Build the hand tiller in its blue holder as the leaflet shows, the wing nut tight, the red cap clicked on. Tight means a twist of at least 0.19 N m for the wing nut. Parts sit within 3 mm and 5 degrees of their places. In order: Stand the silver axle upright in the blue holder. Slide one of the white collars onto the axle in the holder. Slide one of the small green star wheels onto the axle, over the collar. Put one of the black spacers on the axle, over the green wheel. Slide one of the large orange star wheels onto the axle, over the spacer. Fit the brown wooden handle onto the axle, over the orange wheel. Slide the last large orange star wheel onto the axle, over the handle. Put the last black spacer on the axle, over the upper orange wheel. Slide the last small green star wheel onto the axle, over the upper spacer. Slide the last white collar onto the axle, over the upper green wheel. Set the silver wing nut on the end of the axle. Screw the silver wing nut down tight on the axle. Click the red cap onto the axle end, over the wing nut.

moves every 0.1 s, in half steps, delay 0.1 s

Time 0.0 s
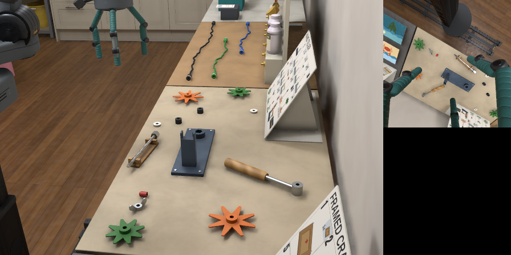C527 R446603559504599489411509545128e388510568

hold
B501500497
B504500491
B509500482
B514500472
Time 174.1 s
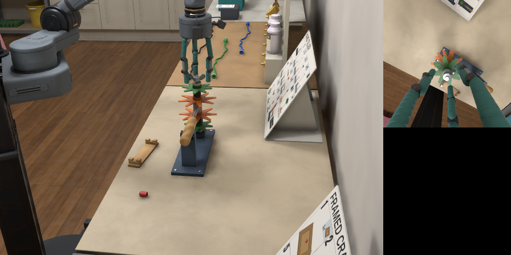C527 R497638612500600500594500467064e441553627

R500500500501392498500
R499500502502392501500e503498499
R500498500502392501500
R500500500502392501500
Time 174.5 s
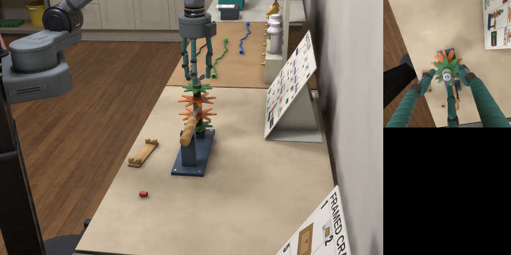C527 R497638612500600500589500546064e441551627

R500500500501392498500
R500500500501394498500
R500500500500394500500
R501500498502392501500
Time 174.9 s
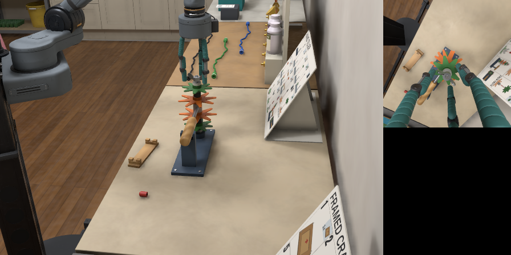C527 R497638612500600500529500596064e442549626

R500500500502392501500
R500498500502392501500e501496498
R500498500500392500500
R499500502500392500500
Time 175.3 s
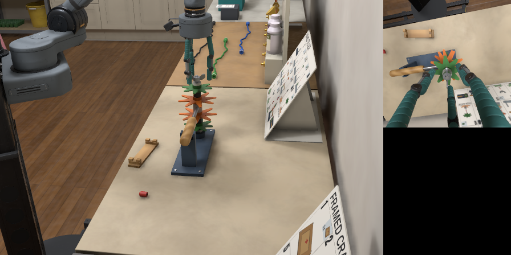C527 R497638612500600500451500587064e442547626

R500500500502392501500
R501500498502394501500
R501500498503394499500
R500500500501400498500e498496499
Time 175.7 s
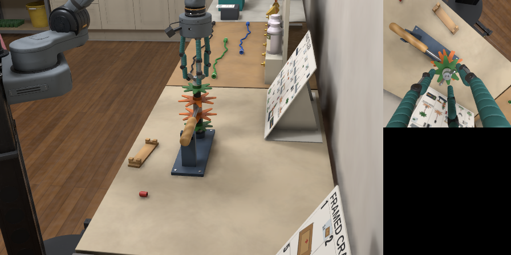C527 R497638612500600500403500525064e443545625

R500500500500436500500
R499500502500476500500
hold
R500500500500500500460
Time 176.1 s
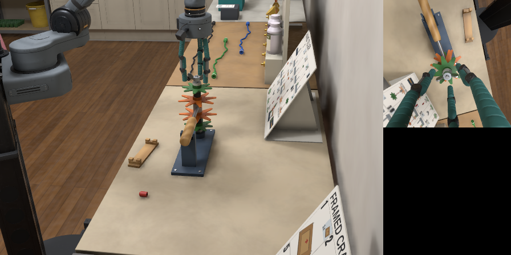C527 R497638612500600500403500477064e443544625

R500500500500502500460
R500500500500502500460
R500500500500500500460
R500500500500500500462
